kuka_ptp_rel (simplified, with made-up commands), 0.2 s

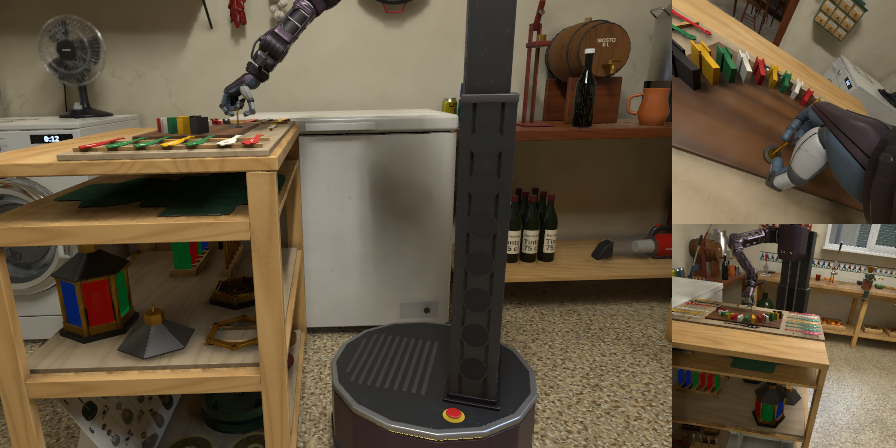R joints 78 23 -123 90 25 -39 106, 523 -14 878, -3 17 -98, 99 17 0, 17, tips 13 14 90, 15 51 91, 5 37 62, -8 34 56, -18 33 50. Torso joints 780. Base. Camera -140 1135 944, 31 -91 -27, -95 -32 -2

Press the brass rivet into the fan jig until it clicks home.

PTP_REL {A1 -0.89, A2 -0.11, A3 0.27, A4 -0.79, A5 -0.60, A6 0.27, A7 -0.02}
GRIP(15.4)
SET_index({index_x 0.0, index_y -2.2, index_z 0.1})
